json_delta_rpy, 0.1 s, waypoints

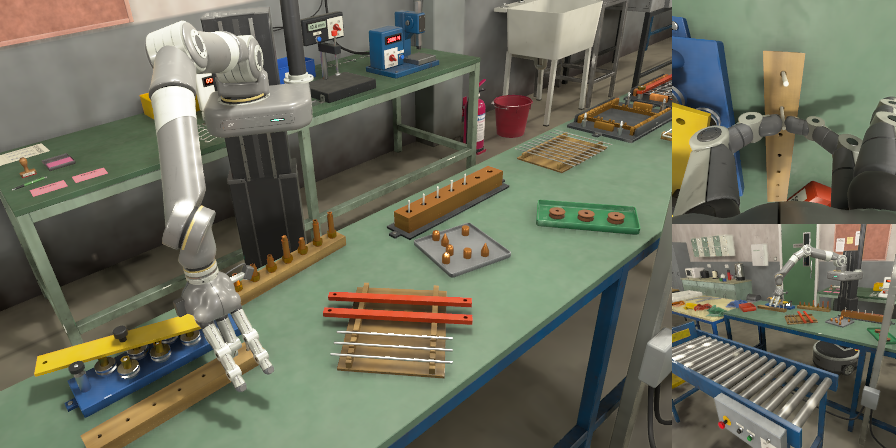R 757 -40 63, 5 3 -100, 81 58 6, 1, tips 0 -14 158, 30 120 162, 0 10 160, -30 122 159. Base. Camera 1590 191 801, -87 2 -50, 7 99 -9

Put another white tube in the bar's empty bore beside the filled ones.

{"arm": {"position": {"x": 0.1, "y": 0.0, "z": 4.9}, "grip": 0.00, "thumb": {"thumb_x": 0.0, "thumb_y": 5.3, "thumb_z": -2.5}, "index": {"index_x": 0.0, "index_y": -9.4, "index_z": 7.2}, "middle": {"middle_x": 0.0, "middle_y": -8.4, "middle_z": -4.6}, "ring": {"ring_x": 0.0, "ring_y": -10.2, "ring_z": 7.9}}, "base": {"forward": 0.0, "left": 0.0, "turn_left": 0.1}}
